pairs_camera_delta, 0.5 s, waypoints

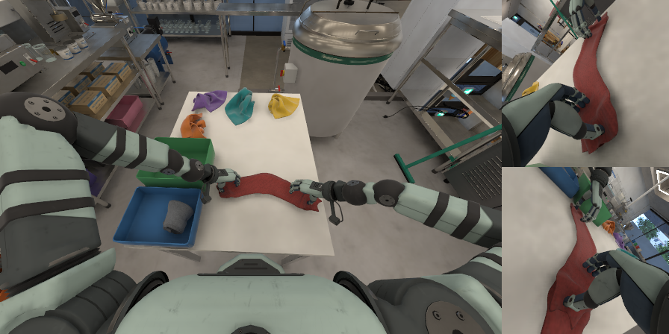R 188 113 636, -13 49 87, -81 -55 19, 61, tips 13 3 105, 18 77 105, 3 76 105, -11 77 102. L -85 80 663, 0 56 83, -88 40 -27, 46, tips 13 -10 105, 17 -69 105, 4 -69 105, -11 -69 102. Base. Head 0 56. Camera 1412, 0 -56 -83

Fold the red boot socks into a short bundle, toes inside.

R: position x=+5 y=-4 z=-13 rotation rx=-2.2 ry=+1.2 rz=-4.1 grip=+10 thumb thumb_x=+0 thumb_y=-5 thumb_z=+0 index index_x=+0 index_y=+4 index_z=+1 middle middle_x=+0 middle_y=+4 middle_z=+1 ring ring_x=+0 ring_y=+4 ring_z=+0 | L: position x=+0 y=+0 z=+0 grip=-1 thumb thumb_x=+0 thumb_y=+0 thumb_z=-1 index index_x=+0 index_y=+1 index_z=+0 middle middle_x=-1 middle_y=+1 middle_z=+0 ring ring_x=+0 ring_y=+0 ring_z=+0 | base forward=+0 left=+0 turn_left=+0.0
